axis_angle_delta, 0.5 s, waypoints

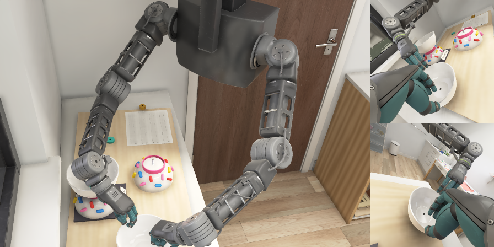R 612 20 126, 0 8 -100, 0 100 8, 26, tips 15 27 124, 23 67 126, 6 67 126, -10 40 66. L 616 183 124, 0 -7 -100, 2 100 -7, 25, tips 15 -27 125, 23 -66 126, 6 -67 125, -10 -40 66. Base. Camera 1212 577 1183, -67 -39 -63, -54 84 4

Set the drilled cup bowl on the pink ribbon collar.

right position: 0.0 -0.4 -2.8; gripper: 2.1; thumb: 0.0 0.2 0.0; index: 0.0 -0.2 0.0; middle: 0.0 -0.2 0.0; ring: 0.0 0.0 0.1
left position: -0.2 0.6 -2.2; rotation: 0.17 -0.34 0.93 0.3; gripper: 2.2; thumb: 0.0 -0.2 0.0; index: 0.0 0.1 0.0; middle: 0.0 0.1 0.0; ring: 0.0 0.0 -0.1
base: 0.0 0.0 0.0
